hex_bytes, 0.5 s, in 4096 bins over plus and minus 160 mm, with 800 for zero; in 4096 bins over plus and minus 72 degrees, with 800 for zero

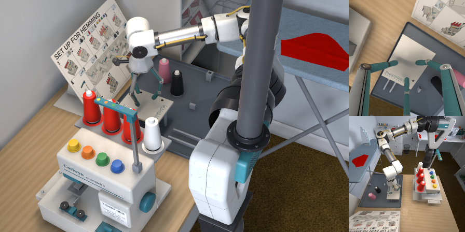R -115 1342 1371, 1 100 0, 47 0 88, 59, tips 0 -36 199, 31 18 199, -31 18 200. Base. Camera 2243, 0 72 69, 100 0 0

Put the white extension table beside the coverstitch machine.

8008008008008008001CC80051C7C5A7E9757C658396F7B8800800800
